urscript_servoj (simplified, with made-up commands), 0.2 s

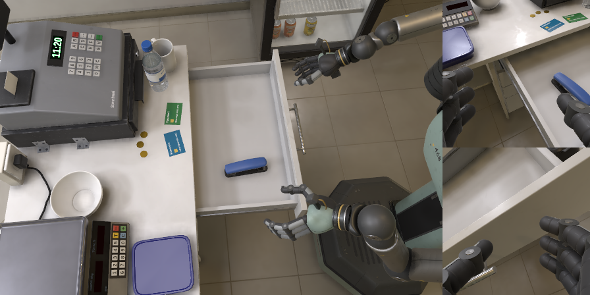R joints 96 134 -124 136 -15 -12 -170, 379 -478 774, 83 2 -56, -26 -87 -41, 50, tips 0 -35 144, 23 33 146, 0 33 147, -23 33 146. L joints 15 -8 -22 138 0 -95 81, 543 31 947, 79 -34 -51, -46 -88 -12, 90, tips 0 54 145, 23 -53 147, 0 -53 147, -23 -53 147. Torso joints 561. Camera 682 257 1855, 0 -41 -91, -100 8 -3
right: servoj([1.6817, 2.3330, -2.1565, 2.3794, -0.2543, -0.2153, -2.9738])
right: rq_move(153)
right: set_thumb([0.000, -0.035, 0.144])
right: set_index([0.023, 0.033, 0.146])
right: set_middle([0.000, 0.033, 0.147])
right: set_ring([-0.023, 0.033, 0.146])
left: servoj([0.2705, -0.1310, -0.3804, 2.4028, -0.0035, -1.6642, 1.4204])
left: rq_move(74)
left: set_thumb([0.000, 0.054, 0.145])
left: set_index([0.023, -0.053, 0.147])
left: set_middle([0.000, -0.053, 0.147])
left: set_ring([-0.023, -0.053, 0.147])
set_torso([0.561])

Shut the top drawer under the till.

right: servoj([1.5426, 2.1840, -2.2727, 2.3138, 0.0275, -0.2232, -3.0162])
right: set_index([0.023, 0.034, 0.146])
left: servoj([0.2712, -0.1322, -0.3792, 2.4033, -0.0032, -1.6655, 1.4183])
